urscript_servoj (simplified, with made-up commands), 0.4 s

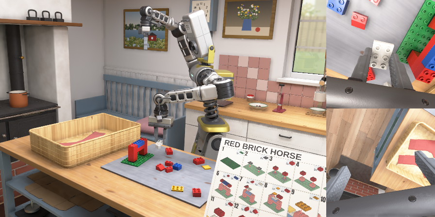R joints 156 4 -131 59 -21 106 -141, 399 -63 536, 0 0 -100, 0 100 0, 110. L joints 46 94 -59 116 87 -77 -88, 318 429 116, 0 0 -100, 93 -36 0, 31. Torso joints 467. Base. Camera 393 1793 618, -6 -97 -24, -100 5 3
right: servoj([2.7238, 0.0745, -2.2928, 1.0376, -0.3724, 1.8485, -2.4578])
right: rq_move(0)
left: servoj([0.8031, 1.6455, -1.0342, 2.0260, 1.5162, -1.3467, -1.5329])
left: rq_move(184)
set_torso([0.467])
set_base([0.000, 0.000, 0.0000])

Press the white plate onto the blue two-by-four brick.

right: servoj([2.7228, 0.0722, -2.2924, 1.0285, -0.3718, 1.8556, -2.4595])
left: servoj([0.9832, 1.2967, -0.9961, 1.7610, 1.4258, -1.6062, -1.6701])
left: rq_move(255)
set_torso([0.465])
set_base([0.000, 0.000, 0.0002])
